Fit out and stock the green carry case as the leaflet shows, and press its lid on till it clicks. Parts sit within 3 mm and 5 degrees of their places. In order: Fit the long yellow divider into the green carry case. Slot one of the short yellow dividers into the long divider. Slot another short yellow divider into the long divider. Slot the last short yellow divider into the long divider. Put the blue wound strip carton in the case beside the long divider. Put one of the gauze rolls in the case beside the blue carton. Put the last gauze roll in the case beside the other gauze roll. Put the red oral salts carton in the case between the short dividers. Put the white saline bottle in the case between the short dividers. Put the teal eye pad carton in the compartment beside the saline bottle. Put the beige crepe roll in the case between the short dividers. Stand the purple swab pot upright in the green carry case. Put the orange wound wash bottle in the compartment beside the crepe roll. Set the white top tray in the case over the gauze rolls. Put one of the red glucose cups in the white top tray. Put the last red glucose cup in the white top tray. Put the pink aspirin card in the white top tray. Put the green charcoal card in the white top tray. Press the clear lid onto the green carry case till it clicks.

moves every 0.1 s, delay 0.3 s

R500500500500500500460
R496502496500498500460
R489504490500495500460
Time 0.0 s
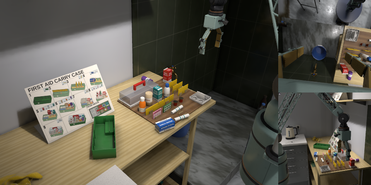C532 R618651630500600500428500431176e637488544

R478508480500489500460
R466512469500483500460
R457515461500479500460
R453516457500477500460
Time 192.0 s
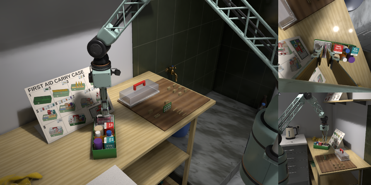C532 R457676492499600501516501401024e541509474

R556504529500489499500
R556504529500489498500
R555504530501489498500
R555505530501489498500
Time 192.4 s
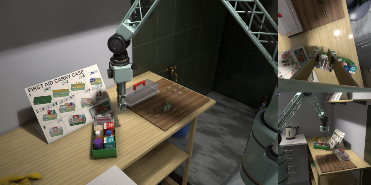C532 R478676504499600500531500405028e552501483

R555505530501489498500
R555505530501489498500
R555505529501489497500
R553505529501489497500
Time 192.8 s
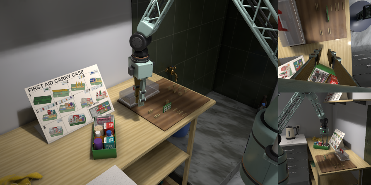C532 R502678517498600500546501411028e563495492

R550505528501490498500
R543507523501492498500
R534509518501493498500
R522511512
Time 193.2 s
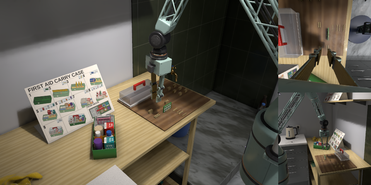C532 R525680530498600500561501421028e573491502

R511511506501498498500
R503509502501499498500
R500506501
R499504501
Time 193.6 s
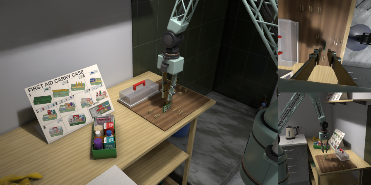C532 R540684538498600499568501427028e579491510

R499502500
hold
R500500500
hold
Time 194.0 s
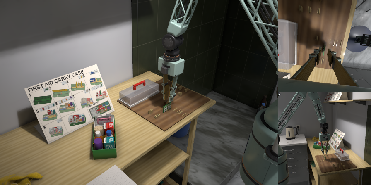C532 R541687538500600500569500428028e577493512

hold
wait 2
R500506500
R500512500
R500517500
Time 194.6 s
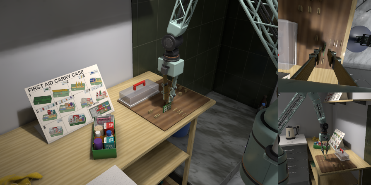C532 R540687538500600500569500427028e576493512

R500518500
R500515500
R500510500500500500472
R500504500
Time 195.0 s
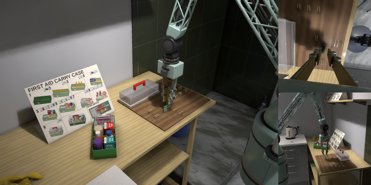C532 R540690538500600500569500427028e573496514

hold
hold
R500500500
hold
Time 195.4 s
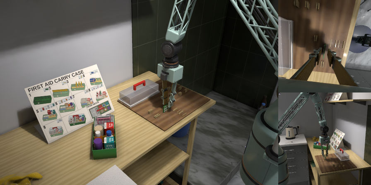C532 R540696538500600500569500427025e570500516

R500499500
R500493500
R499485499
R492479495500501500500
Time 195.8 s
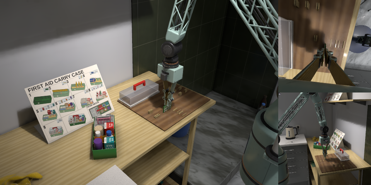C532 R540696538500600500569500427003e570499516

R481477489500504500500
R466479480500507499500
R455482473499509499500
R449486470499510500500
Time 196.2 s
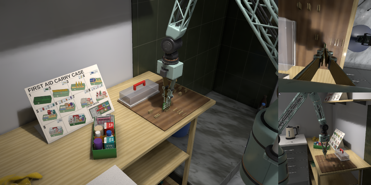C532 R539690538499600500568501427003e573496513

R448487469499510501500
R447488468499510502500
R446488468499511502500
R446488468498511502500
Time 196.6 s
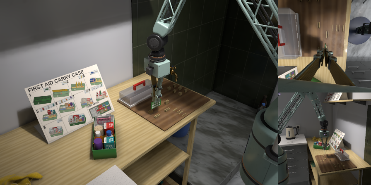C532 R519681526502600501557500418003e569493500

R447488468498510502500
R447488468499510502500
R447488468499511502500
R447488469499511502500
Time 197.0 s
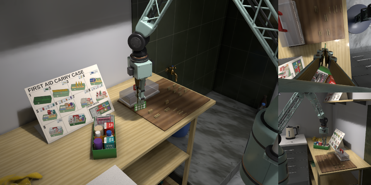C532 R497676512502600501543500410003e561495488

R448489469499511502500
R450489470499510502500
R454491473499509502500
R462496478499507502500
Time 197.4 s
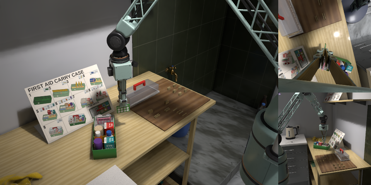C532 R477671500502600501530501404003e553499479

R470500483499506502500
R482505489499504502500
R492507496
R498507500
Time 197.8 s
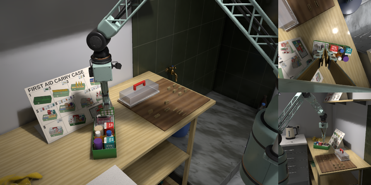C532 R457667487502600501515500401003e545505472

R500505500
R501503500
R501502500
hold
